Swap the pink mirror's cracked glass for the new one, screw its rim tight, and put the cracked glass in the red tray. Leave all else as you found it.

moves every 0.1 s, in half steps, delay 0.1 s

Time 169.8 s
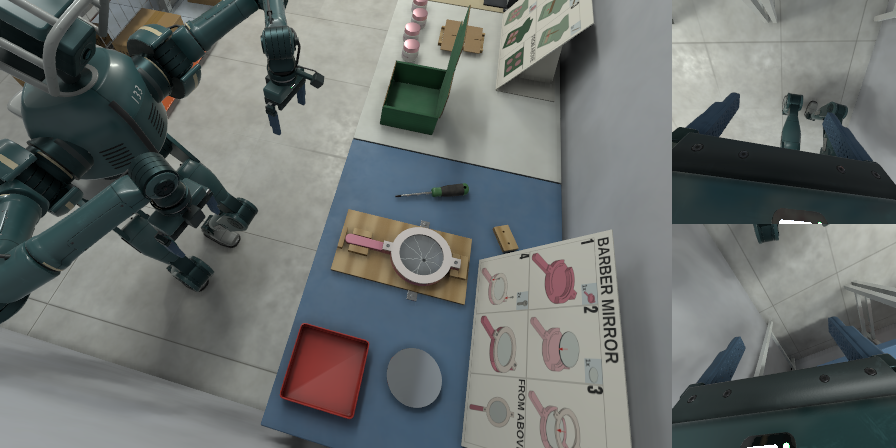C562 R420680339501600500549500587110e362635292 L467681424500600500452500412110e450638496

hold
R500496500 L500496500
R500486500e500486500 L500486500e500486500
R500472500e500472500 L500472500e500472500
R500460500e500460500 L500460500e500460500
R500450500e500454500 L500450500e500456500
R500446500e499452502 L500446500e501452498
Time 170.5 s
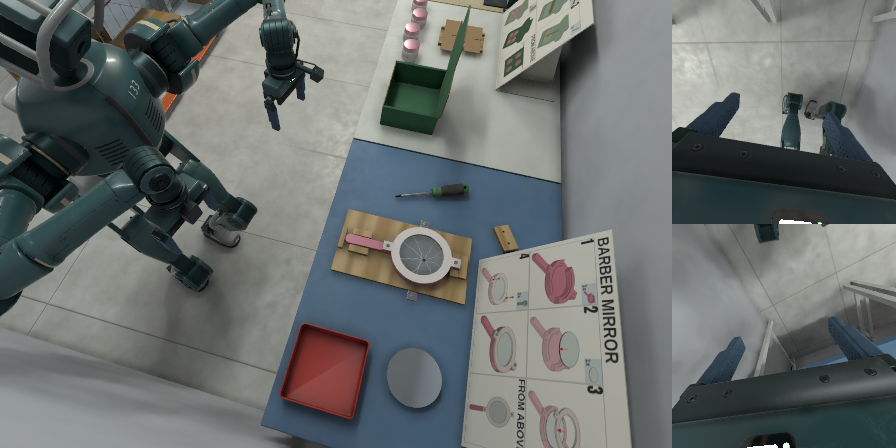C562 R420673339501600500549500587110e362628292 L467674424500600500452500412110e450631496

R500452500e500456500 L500454500e500454500
R500454500e500456500 L500454500e500454500
R500456500e500456500 L500456500e500456500
R500458500e500456500 L500456500e500456500
R500456500e500456500 L500456500e500456500
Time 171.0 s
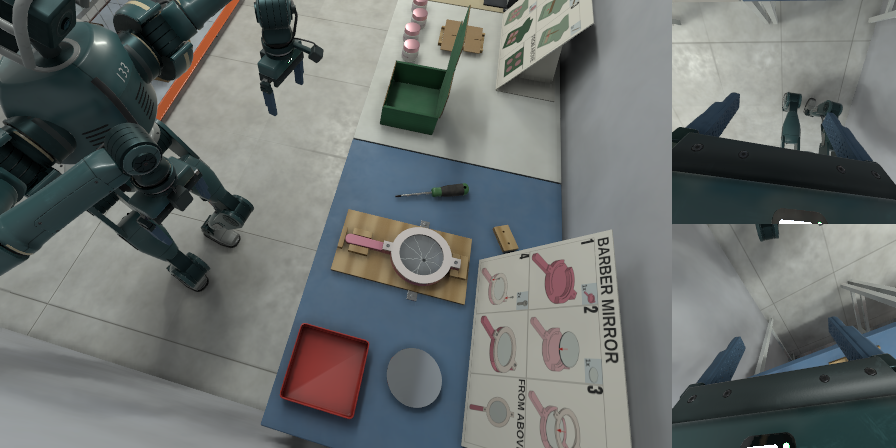C562 R420660339501600500549500587110e362616292 L467661424500600500452500412110e450619496

R500456500e500456500 L500456500e500456500
R500458500e500456500 L500458500e500458500
R500460500e500458500 L500460500e500458500
R500458500e500458500 L500460500e500458500
R500460500e500458500 L500460500e500458500
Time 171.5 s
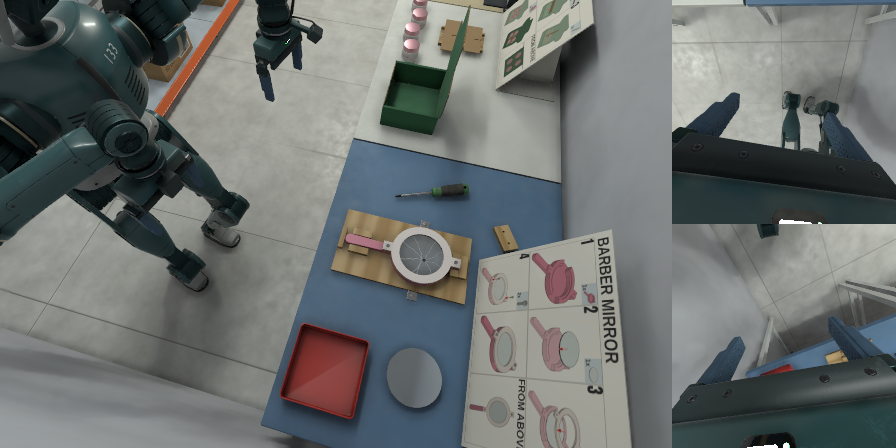C562 R420650339501600500549500587110e362607292 L467651424500600500452500412110e450610496

R500468500e501460498 L500466500e499460502
R500482500e501474498 L500480500e501472503
R500494500
hold
L500500500
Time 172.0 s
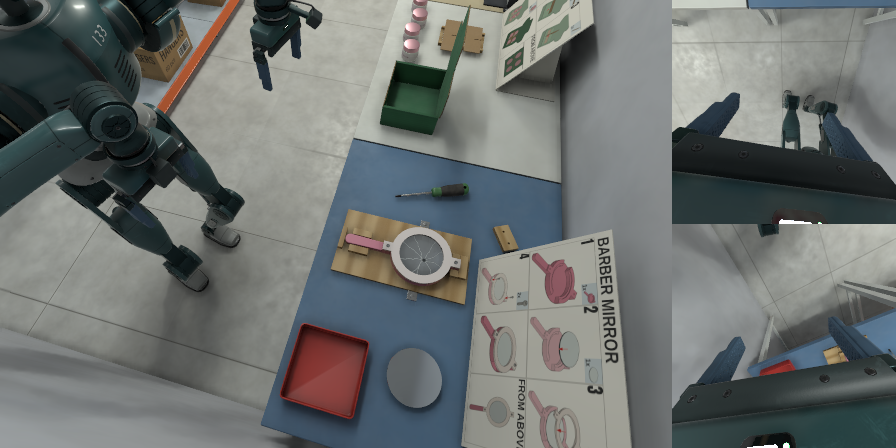C562 R420644339501600500549500587110e363599292 L467645424500600500452500412110e450602496

hold
hold
hold
L503500497499502497500
L508504494497506495500
L516508490496512492500
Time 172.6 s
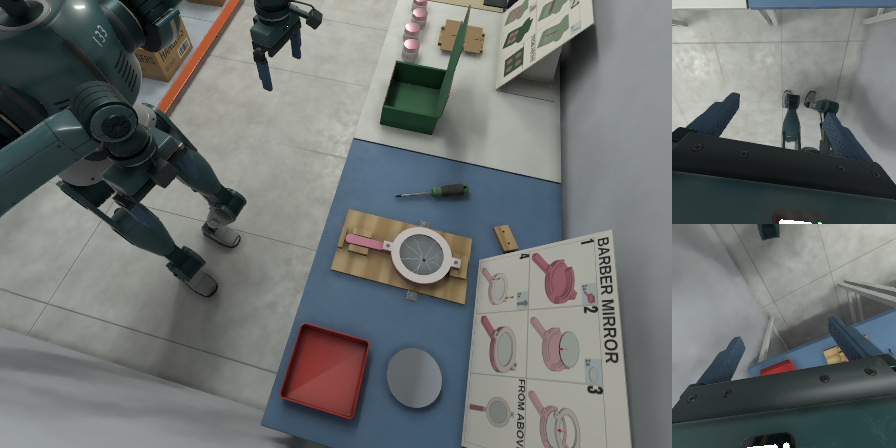C562 R420643339501600500549500587110e363599292 L467644424501600500451500413110e450602496

L524512484495516488500
L530514478495522484500
L536516473494528479500e504502495
L541516471493534475500e502498494
L546516466495540469500
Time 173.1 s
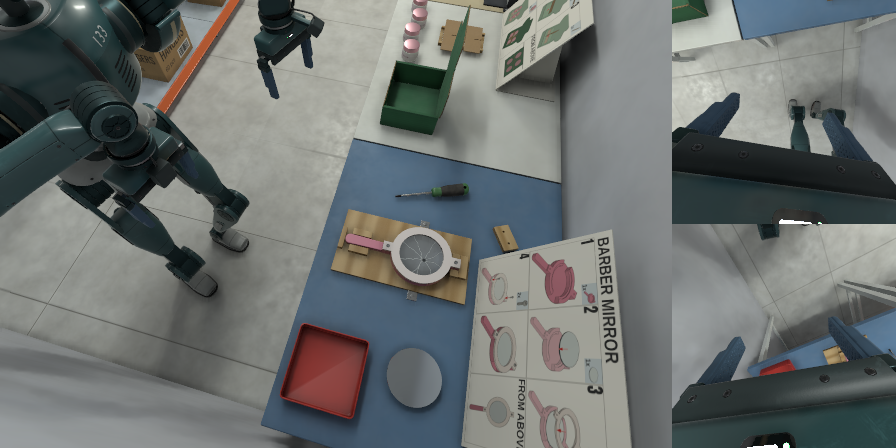C562 R420643339501600500549500587110e363599292 L474648418514599494435505424110e451603495

L550514461496546465500
L554512454497552461500
L554508448498558458500e507506492
L551506443502566453500e507506492
L545500436505572445500e506508494
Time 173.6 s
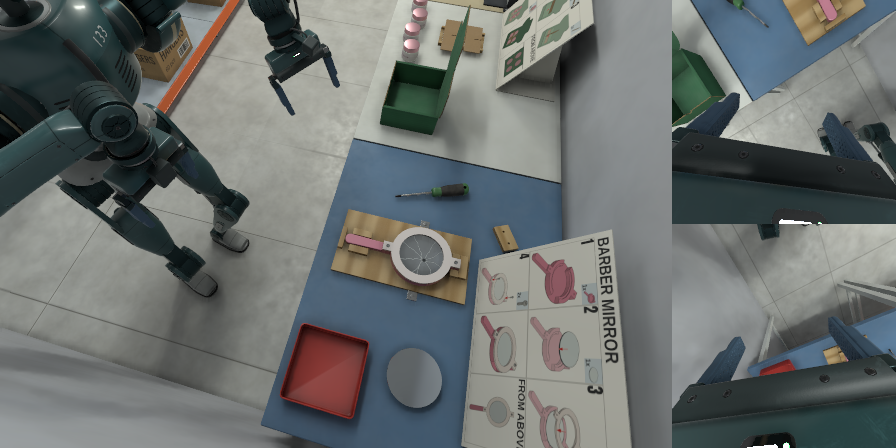C562 R420643339501600500549500587110e363599292 L486651408537591481415526454110e453604493

L538496430508578440500e507508492
L526492424513582437500
L512490420517586432500
L495488415519590426500
L477488411521594419500
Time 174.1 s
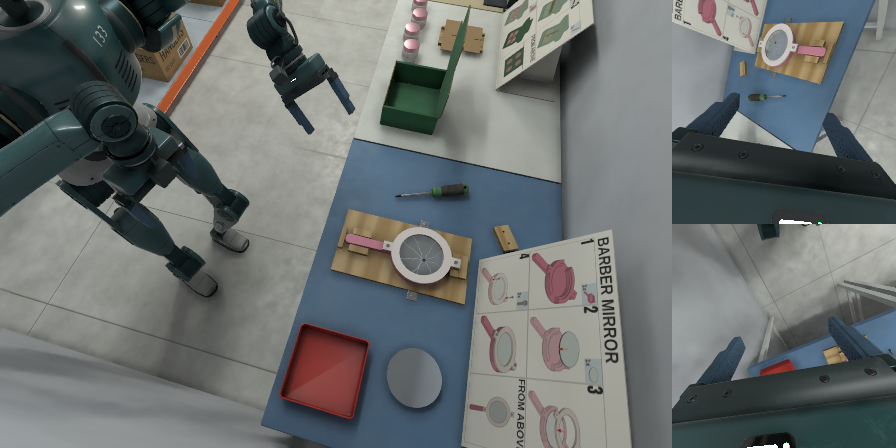C562 R420643339501600500549500587110e363599292 L495650390557568454431570518110e455606490

L457486409523598413500
L438480410521598406500
L421476411517600398500
L407472417514598395500
L397476426509596396500
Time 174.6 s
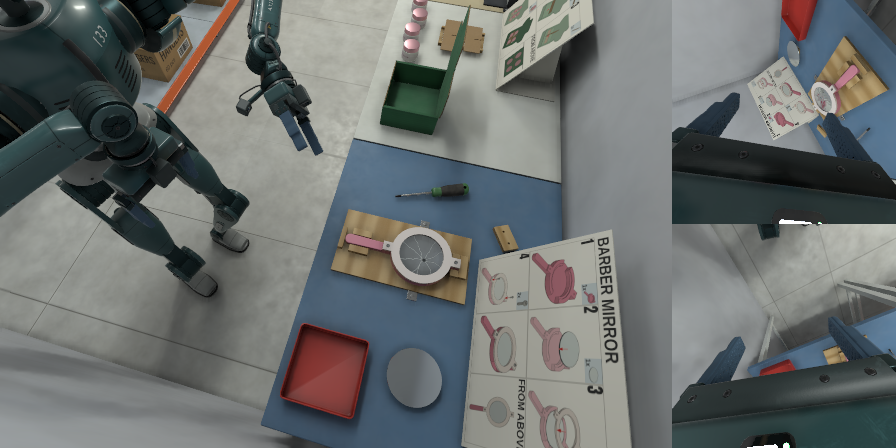C562 R420643339501600500549500587110e363599292 L480645364539535415546573550110e458609484

L389484440506594393500
L385502458504592392500
L384520475504592392500
L389540493503592394500
L400560511502592398500
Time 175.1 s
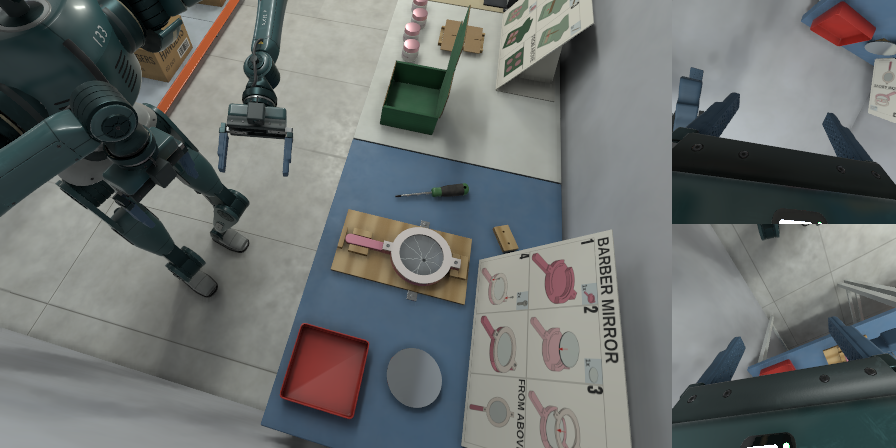C562 R420643339501600500549500587110e363599292 L452645352487528405598491484110e461611477

L416574526501590402500
L436584539504588407500
L454590548504588411500
L475592555507584416500
L495590557509580423500
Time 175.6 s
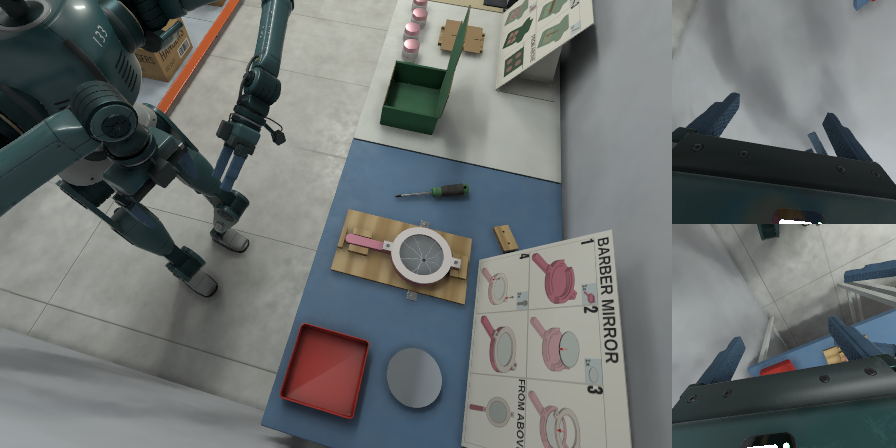C562 R420643339501600500549500587110e363599292 L434664360456555429532436430110e463614472

L511584558511578430500e504504472
L526574556513574437500e505512476
L538564554514568442500e504510480
L545554550516562448500e503504478
L548546546517556453500e502506480
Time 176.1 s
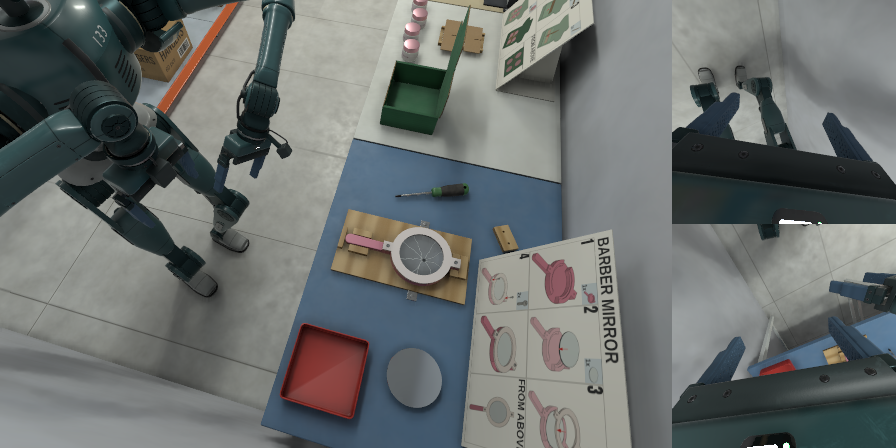C562 R421643339501600500549500587110e363599292 L438684374464587466444450434110e464615465

L550536541517550459500e502504482
L546526533517542465500e502504482
L544520528516536469500e501504484
L541512523515530473500e501504490
L533508521513524479500e500502492
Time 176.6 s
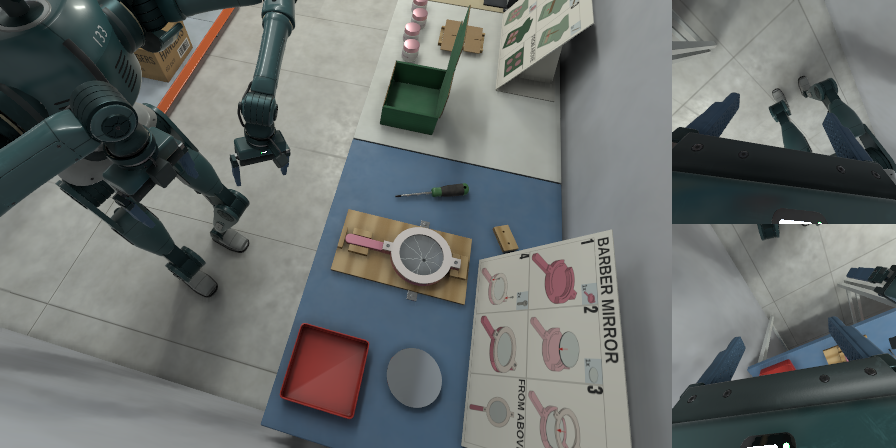C562 R420643339501600500549500587110e363599292 L450693384488599491409485462110e464617461

L525506514511518485500e500500492
L518504510507514490500e500504492
hold
L503500503501502498500
hold
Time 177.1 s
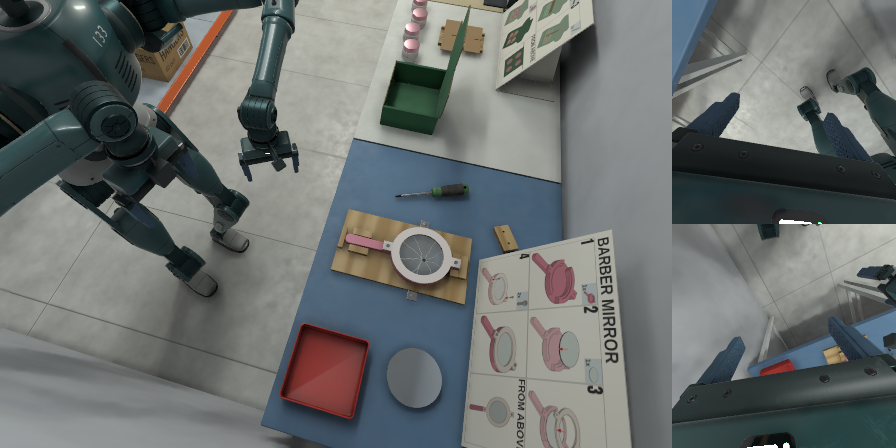C562 R420643339501600500549500587110e363599292 L456695388499600500403499476110e464618460

hold
R500500500500502500460 L501500498500500500460
R506506500500516500460 L501500498500500500460
R515512498500534500460 L498500499500498500460
R526520498500558500460 L498500499500498500460
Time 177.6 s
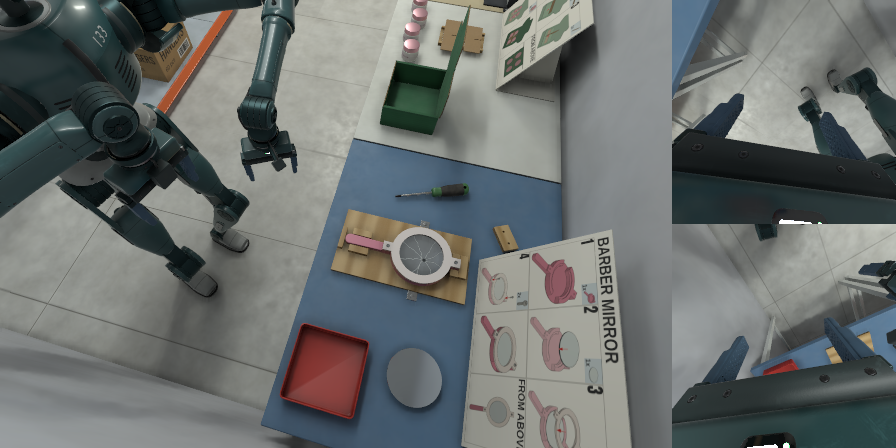C562 R422644339501600500559500581091e363599293 L457695388500600500403500475091e464618459

R535524496500576500460 L500500500500500500460
R539530495500588500460e522494515 L500500500500500500460
R541532496500592500460e524490518 L500500500500500500460
R541530496500592500460 L500500500500500500460
R539528497500590500460 L500500500500500500462
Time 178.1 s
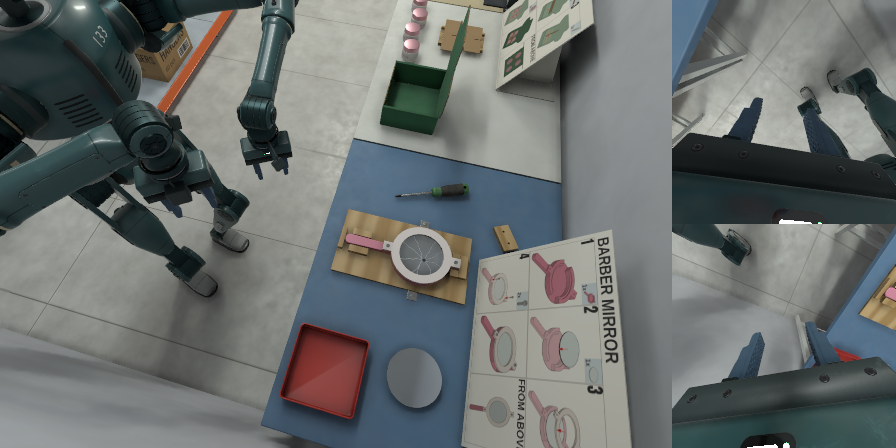C562 R432652338500600500598500518046e369598296 L456695388500600500403500475046e464617459

R539530495500592500466
R541530496500594500500 L500500500
R541530496498592499500
R541530496498590499500e527500521
R539530495499590497500e525498520
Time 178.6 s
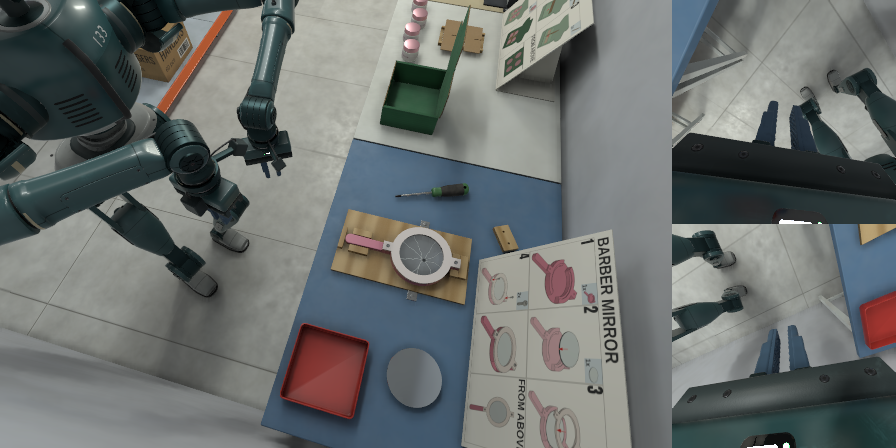C562 R442660337499600500580501440012e377599301 L456695388500600500403500475017e464618459

R541530496501594498500e526500523
R543532497500596500500e530504526
R544532495500596500500e532508527
R541530496498592499500e530512524
R539530495498590499500e528516523
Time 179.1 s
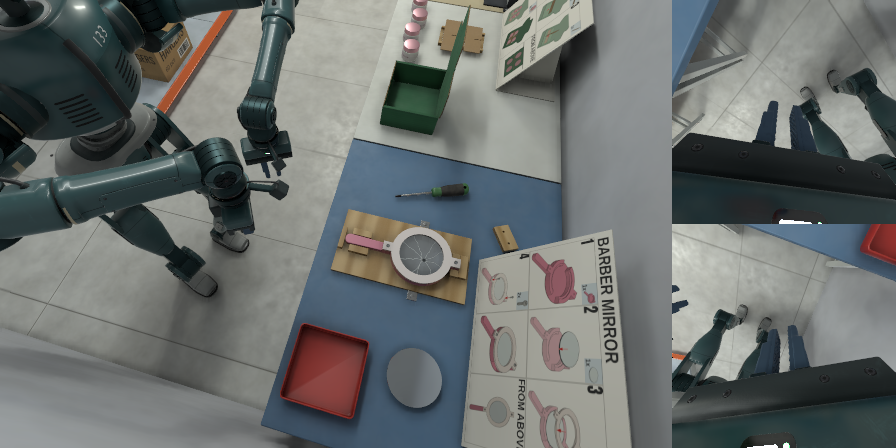C562 R452667335500600501516501401012e383600306 L457695388500600500403500475017e464618459

R541530496498592499500e529514528
R541530496500594500500e530514530
R541530496499594497500
R539530495498590499500
R539530497498590499500
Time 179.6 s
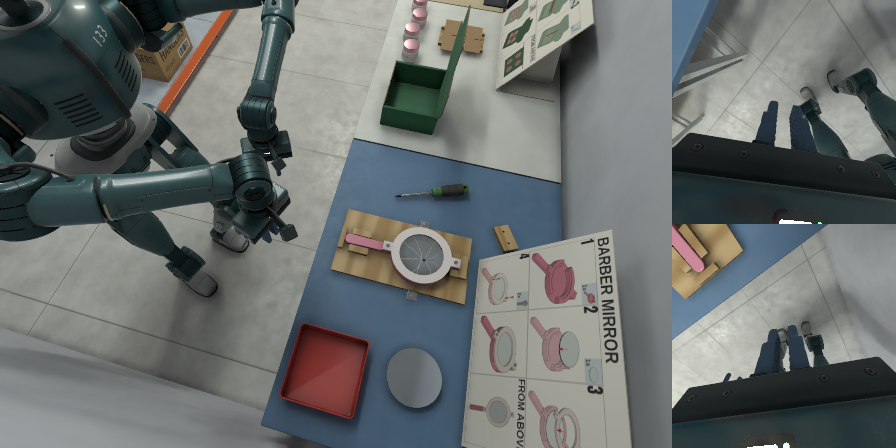C562 R463675334500600500438500422012e391604314 L457695388500600500403500475017e464617459

R541530496500594500500
R541530496498592499500
R537526497498584499500
R530520499499566497500
R521516498501548498500
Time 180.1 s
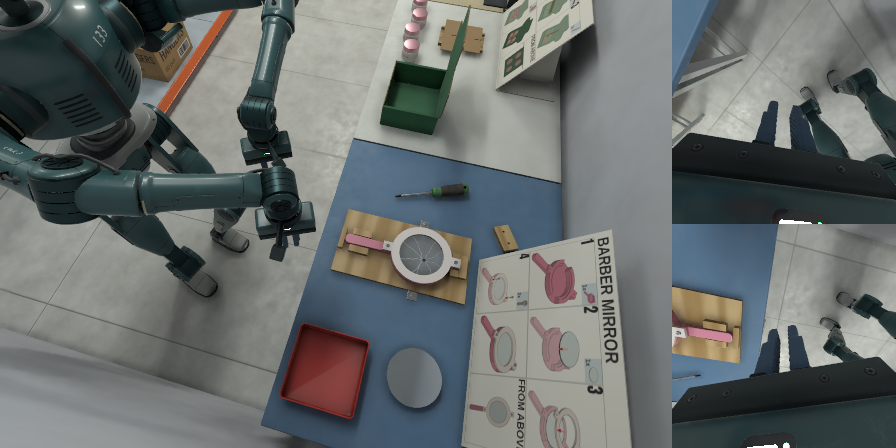C562 R473682333500600500401500490012e399612324 L457695388500600500403500475017e464617459

R511508499500524500500
R503504499500508500500
hold
hold
hold
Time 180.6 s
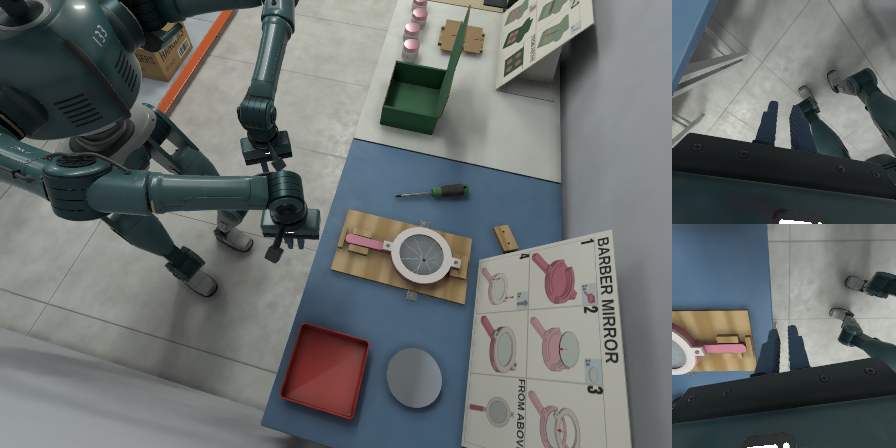C562 R475684333500600500400500505012e401615326 L456695388500600500403500475017e464617459

B505502498
B514506494
B526510490
B536514486
B545517483
B552520479
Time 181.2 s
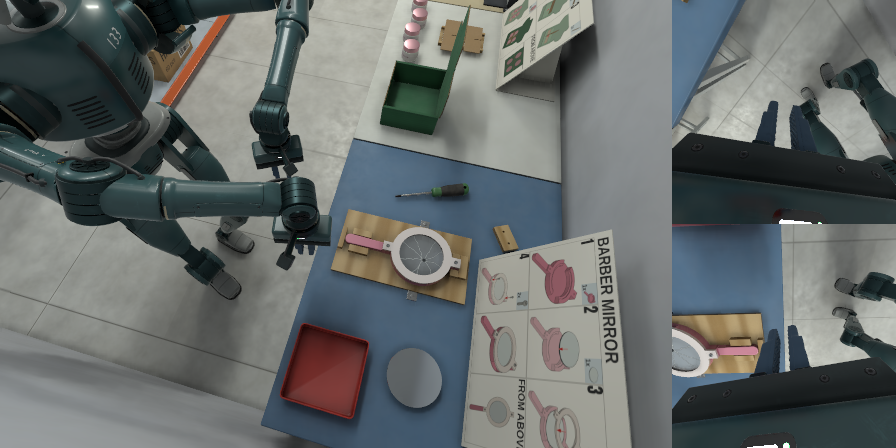C562 R482683329500600500400500508012e409615324 L466695384500600500403500478017e475617455

B559522477
B563523475
B565524474
B565524474
B565524475
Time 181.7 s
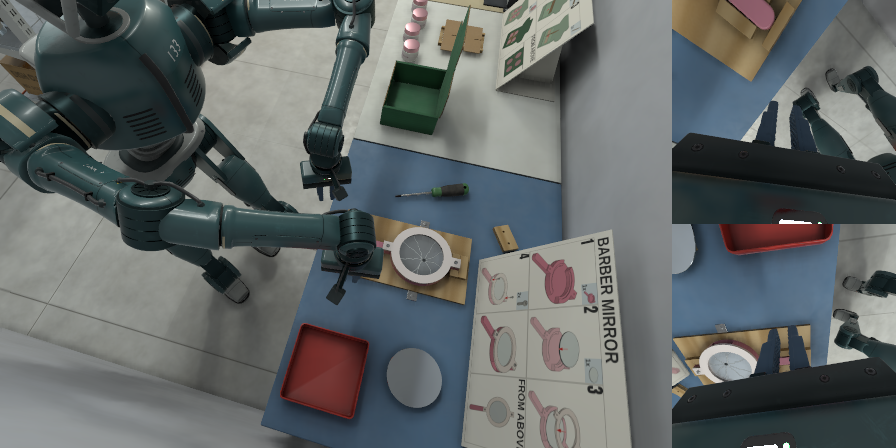C562 R509684310500600500401500517012e438615311 L498695366500600500401500487017e518617435

B561523476
B556521478
B549518480
B541515484
B531512487
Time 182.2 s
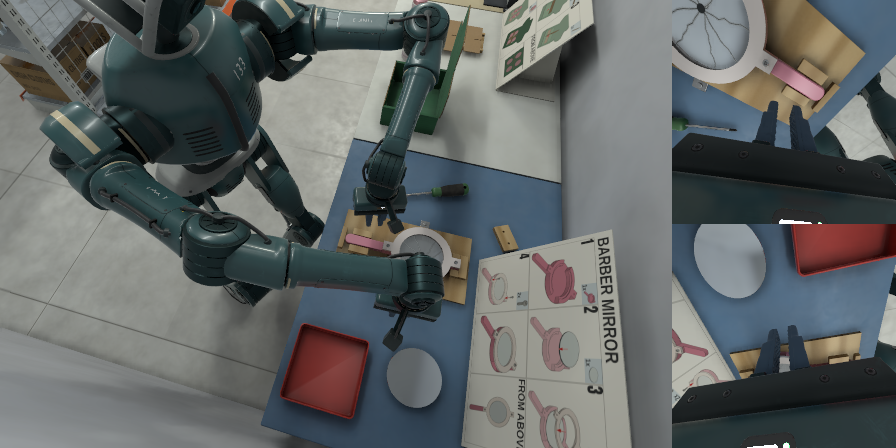C562 R530684293500600500403500524012e456615301 L523695351500600500400500494017e544617419

B521509491
B511504496
hold
hold
hold
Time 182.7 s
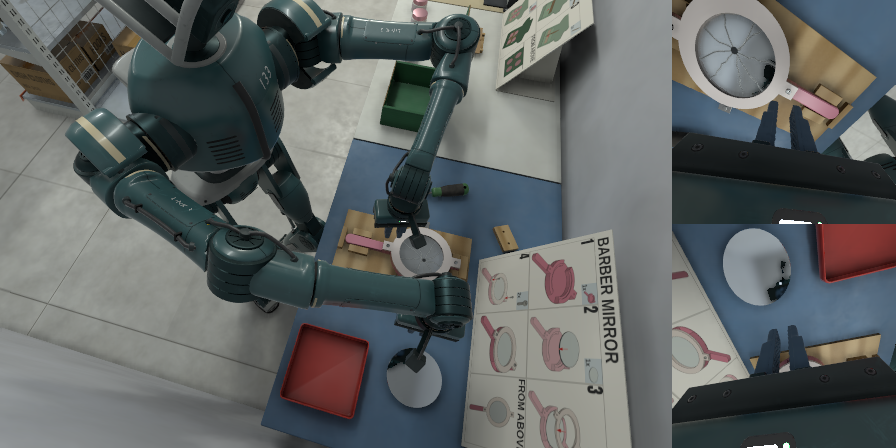C562 R537684287500600500404500527012e464615296 L531695344500600500400500497017e554617412

hold
hold
hold
L499510497
L499522496
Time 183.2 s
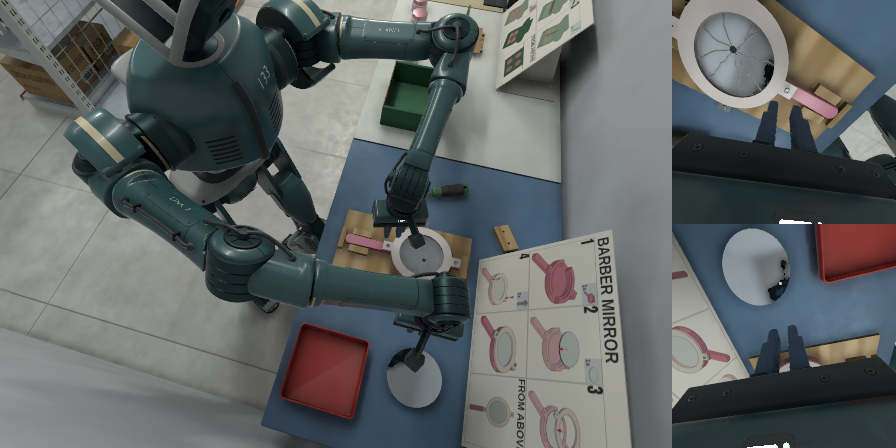C562 R537684287500600500404500527012e464615296 L531695344500600500400500497017e554618412

L498538493
L497548491
L497548491
L498536493
L501520496
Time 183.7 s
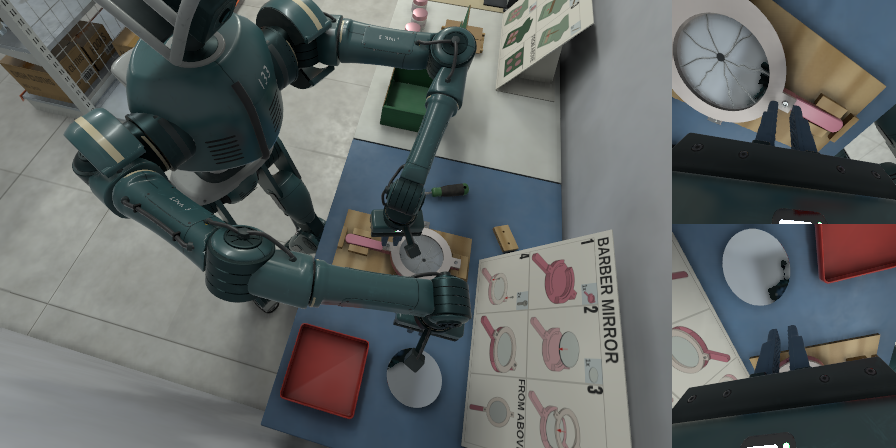C562 R537684287500600500404500527012e464615296 L530705342500600500400500497017e554623408

L500510500
L500504500
hold
hold
L497500501500496500483
L497498501500486500500
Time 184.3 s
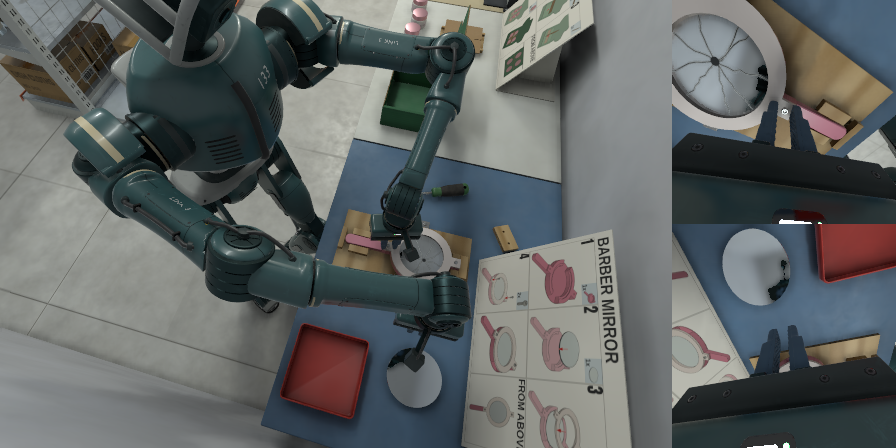C562 R537684287500600500404500527012e464615296 L530707342500600500400500497017e554624408

L497498501500456500500
L500498500500426500500
L500498500500410500500e500496500
L500498500500406500500
L500498500500404500500
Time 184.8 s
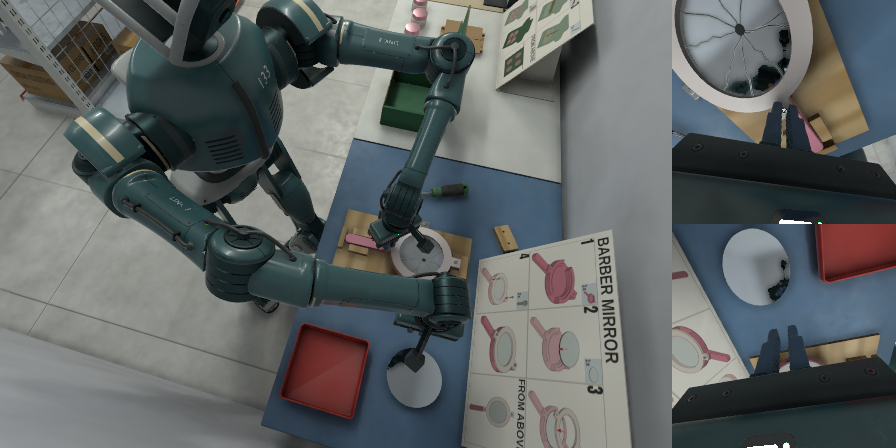C562 R537683287500600500404500527012e464614296 L530707342500600500421500439007e554624408

L500498500500404500500
L500498500500406500500
L500498500500412500500e499496497
L500500500500444500500
L500498500500478500500
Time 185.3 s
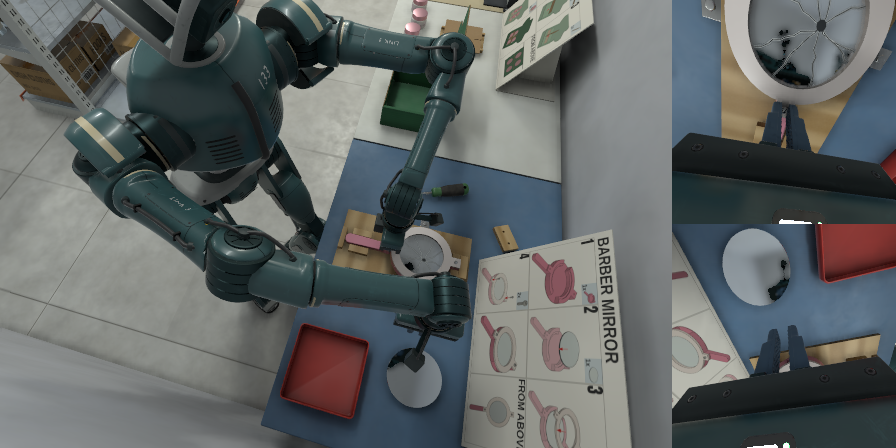C562 R537684287500600500404500527012e464615296 L530707342500600500484500401007e554624408

L500498500
hold
L500500500500500500510
L500498500
hold
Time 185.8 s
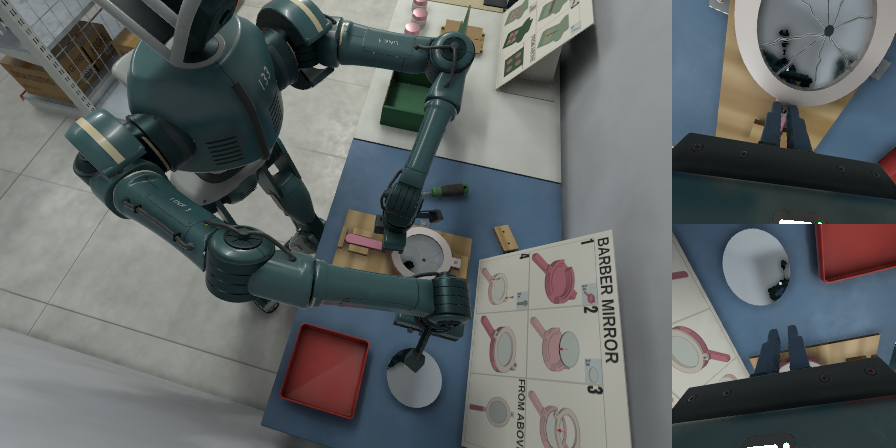C562 R537684287500600500404500527012e464615296 L530706342500600500486500401017e554624408

hold
L500498500500502500500
L507486498500506500500
L519476493500514500500
L553478485500534500500
L585486476500556500500
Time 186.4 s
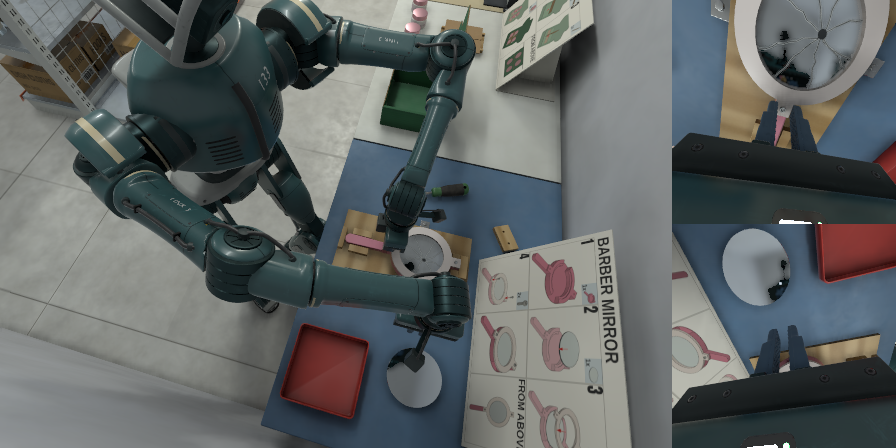C562 R537684287500600500404500527012e464615296 L532704342500600500481500402017e554623409

L607494472500570500500
L609498471500574500500
L610500469500576500500
L608500471498574499500
L587500475498560499500
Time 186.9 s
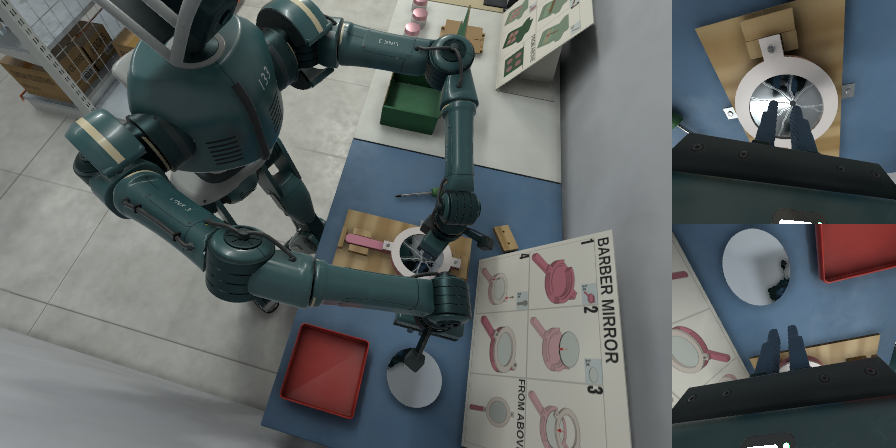C562 R537684287500600500404500527012e464615296 L560702334500600500426500433017e553627405

L562500484500542500500
L533500489501524498500
L511500497
hold
hold
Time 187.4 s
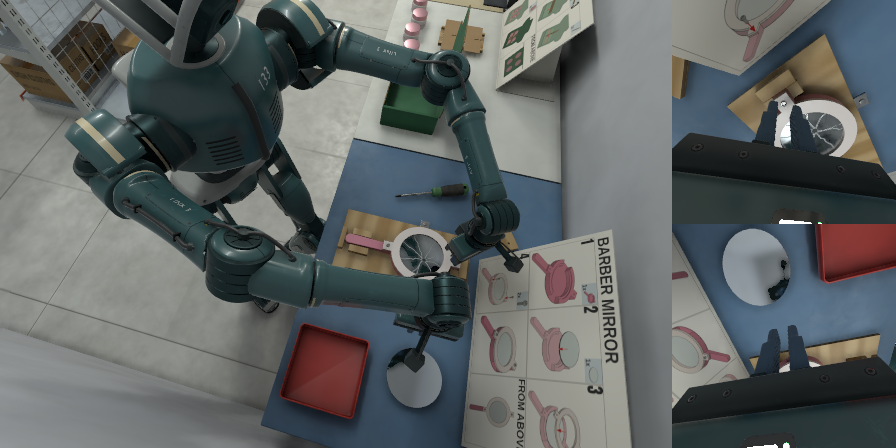C562 R537684287500600500404500527012e464615296 L571702331500600500411500455017e551628401

L500508500
L500518500
L500524500
L502524501498500499500
L500518500
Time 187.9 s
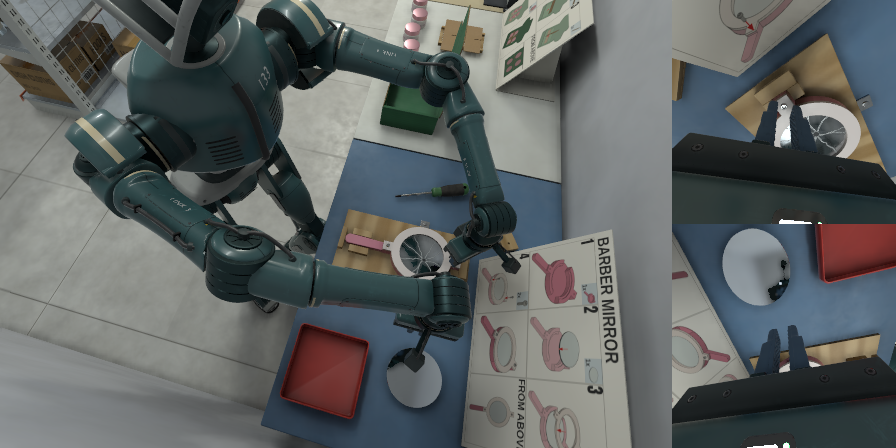C562 R537684287500600500404500527012e464615296 L571705331500600500411500455017e551630401

L500510500
hold
hold
L501500498500484500482
L501498498500464500500
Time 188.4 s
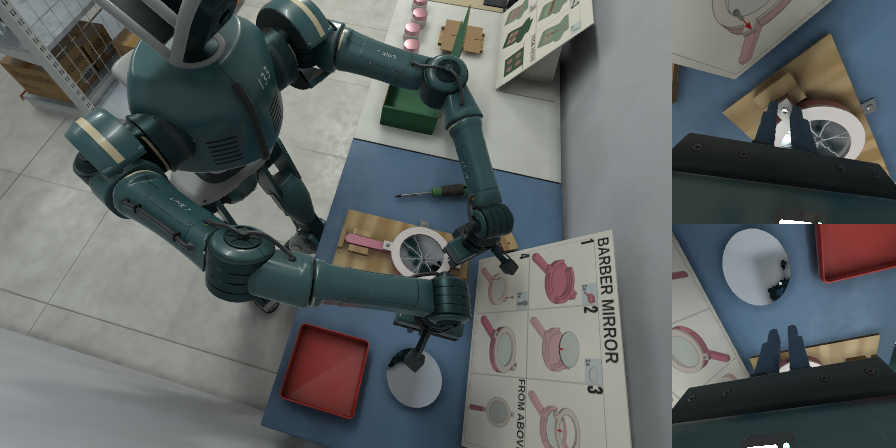C562 R537684287500600500404500527012e464615296 L571707331500600500412500452016e551631401

L500498500500428500500e499488496
L500498500500398500500
L500498500500382500500
L500500500500378500500
L500498500500380500500
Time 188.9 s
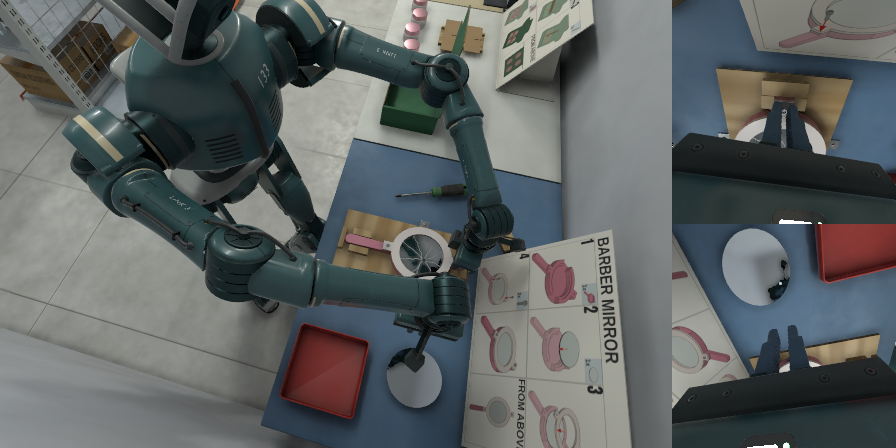C562 R537684287500600500404500527012e464614296 L571707331500600500470500405008e551629400

L500498500500380500500
L500498500502376501500
L500498500502376501500
L500498500500378500500e500488494
L500498500501378498500
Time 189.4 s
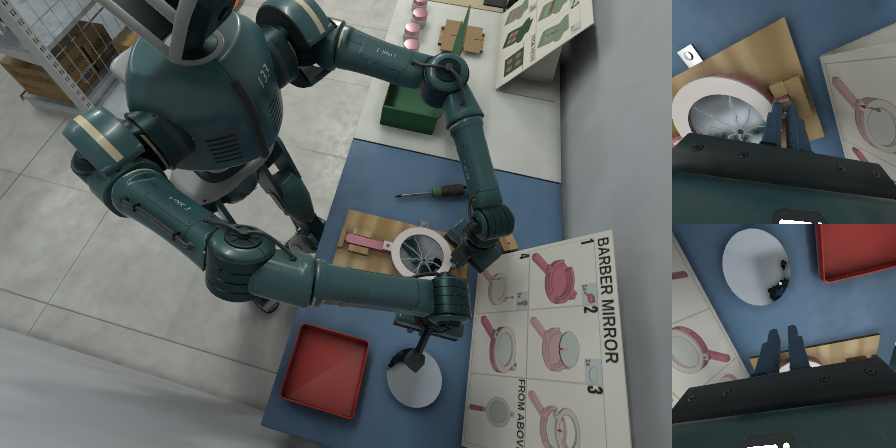C562 R537684287500600500404500527012e464614296 L571707331500600500578500437008e551628400

L500498500501380498500
L500498500500378500500
L500500500500378500500
L500500500502378501500
L500498500502380501500
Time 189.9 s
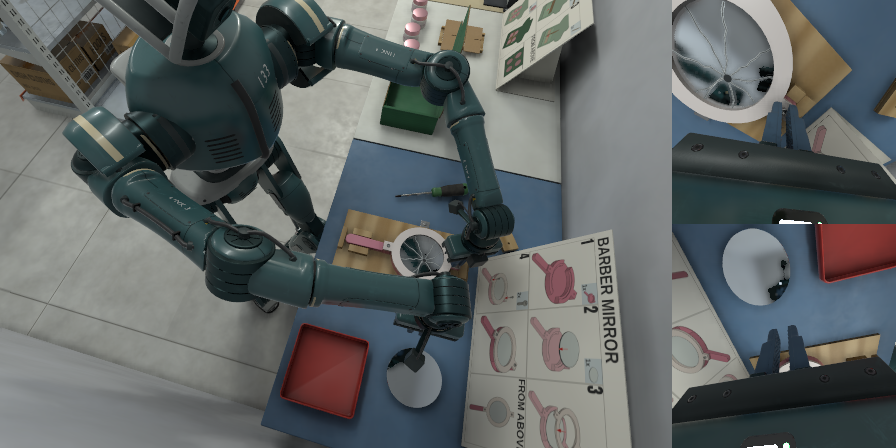C562 R537684287500600500404500527012e464614296 L571707331500600500592500539008e551627399

L500498500500378500500
L502498501501378498500
Re499500502 L502498501503378499500e498486493
L502500501502378501500
L502500501502378501500
